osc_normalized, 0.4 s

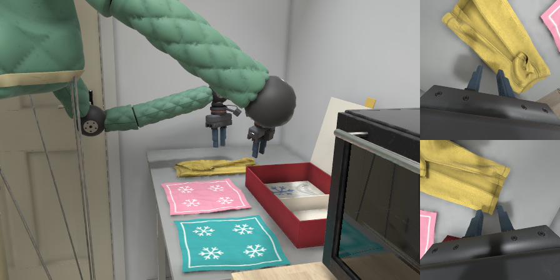R 822 -154 82, 15 24 -96, 98 7 17, 32. L 764 7 92, -2 -7 -100, -100 -9 3, 32. Base. Camera -240 -1070 506, 64 72 -26, 75 -66 1

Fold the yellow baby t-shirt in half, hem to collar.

[-0.011, -0.012, -0.022, -0.017, 0.102, -0.348, 0.41, 0.244, -0.118, -0.044, -0.162, 0.019, -0.350, 0.42, 0.000, 0.000, 0.000]
